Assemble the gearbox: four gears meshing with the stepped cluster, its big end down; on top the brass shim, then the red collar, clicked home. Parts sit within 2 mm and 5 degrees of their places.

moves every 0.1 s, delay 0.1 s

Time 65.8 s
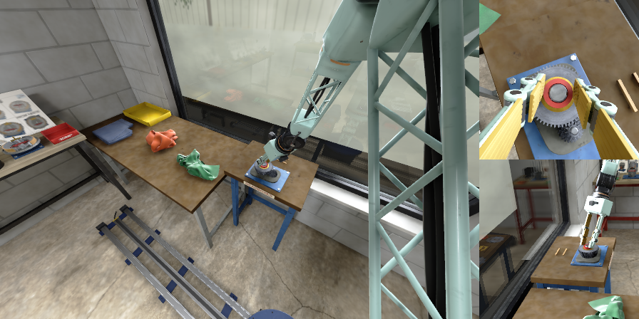C544 R537663416477587545589500546048e555484326

R500499500
R500498500
R500497500
hold
hold
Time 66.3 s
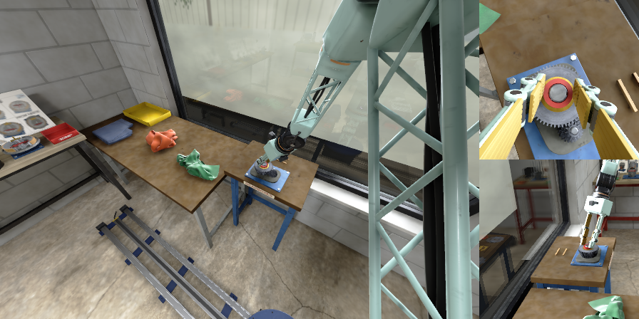C544 R537663416477587544589500546048e555484326

R500498500500500500514
R500499500500500500516
R500496500
R501493499500500500508
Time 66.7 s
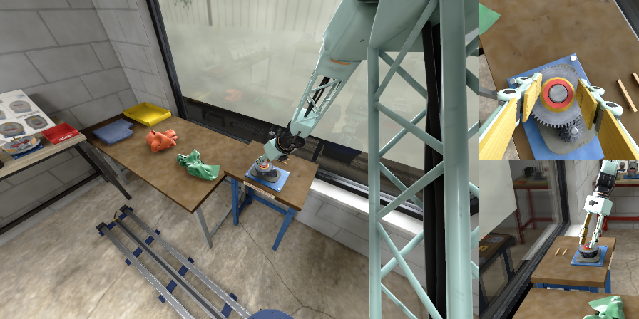C544 R537662416477587544589500546064e555483325

R502483497
R502475495500500500504
R503469492
R504466490500500500503
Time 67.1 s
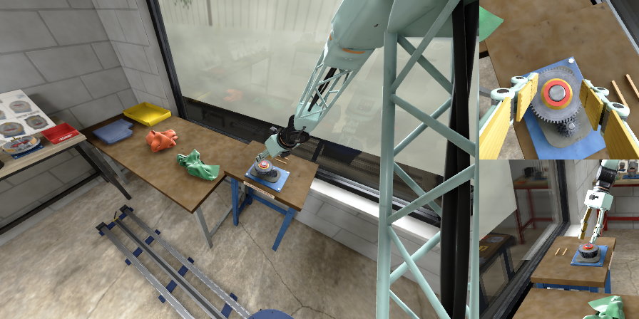C544 R538652415478587545589499546072e556476317

R506465488
R506466488499500500503
R506467488
R506467487
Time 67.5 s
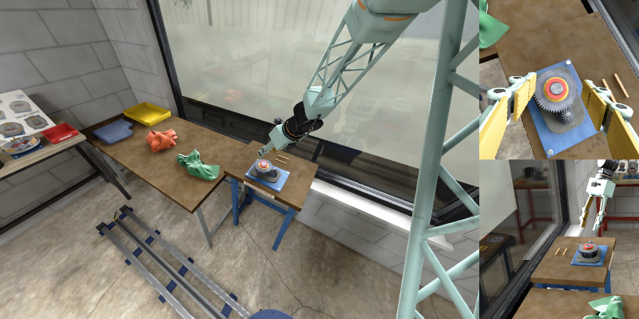C544 R541636409478587545589499545078e557466304

R505472488
R505479490
R503487494
R502493497500500500503
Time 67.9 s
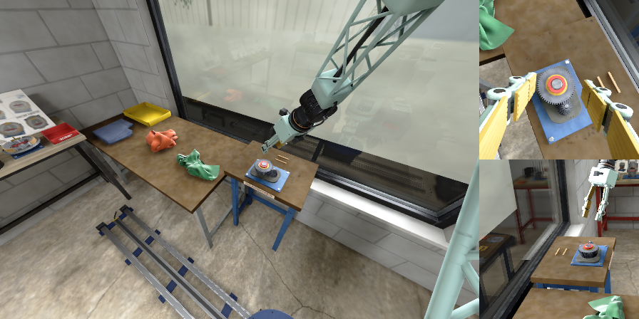C544 R543626405478587545589499545078e558461295

R500499499500500500503
R500501500499500500503
hold
hold
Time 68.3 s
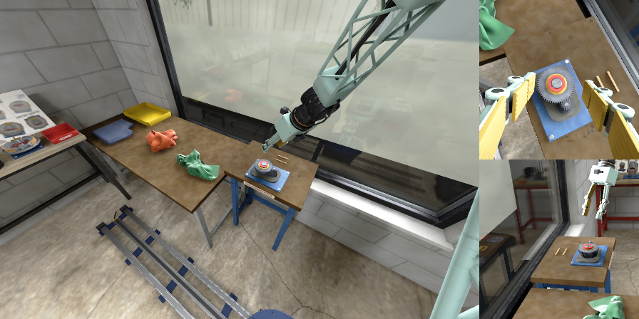C544 R543625405478587544589500545081e558460294

hold
hold
hold
hold
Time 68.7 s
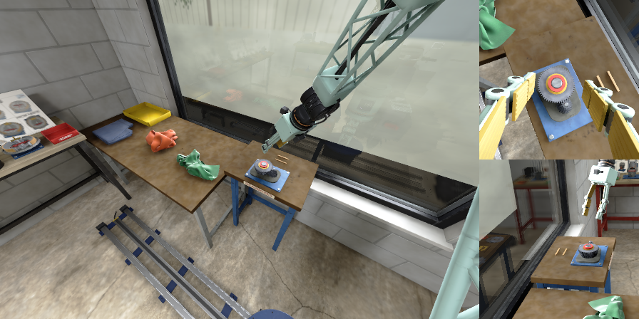C544 R543625405478587544589500545081e558460294

hold
hold
hold
hold
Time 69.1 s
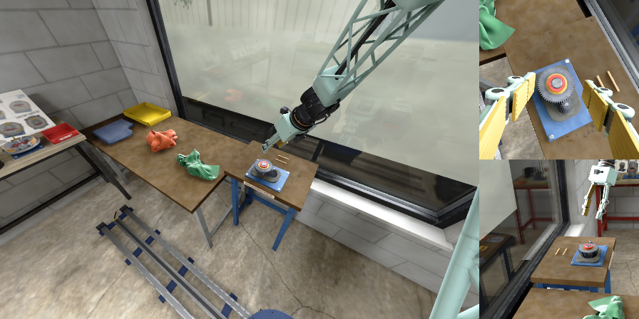C544 R543625405478587544589500545081e558460294

done
